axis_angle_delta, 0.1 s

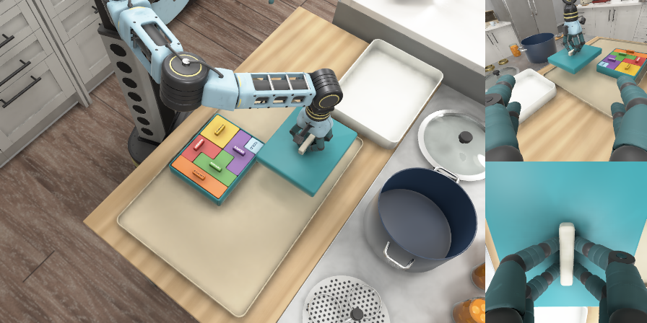R 560 -284 120, 1 -1 -100, -95 30 -1, 9, tips 19 -12 130, 19 14 131, -19 13 131, -19 -12 131. L 395 100 250, 46 -85 -27, -89 -44 -15, 112, tips 19 66 131, 19 -66 131, -19 -66 131, -19 66 131. Base. Camera 556 -869 1065, -13 44 -89, 95 32 2

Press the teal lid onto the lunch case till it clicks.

right position: -5.3 -1.9 0.9; rotation: 0.14 0.98 -0.12 0.2; gripper: 0.0; thumb: 0.0 2.5 -1.5; index: 0.0 -3.8 -2.5; middle: 0.0 -3.6 -2.4; ring: 0.0 3.5 -2.3
left position: 0.0 0.0 0.0; rotation: 0.93 0.22 0.29 0.1
base: 0.0 0.0 0.0
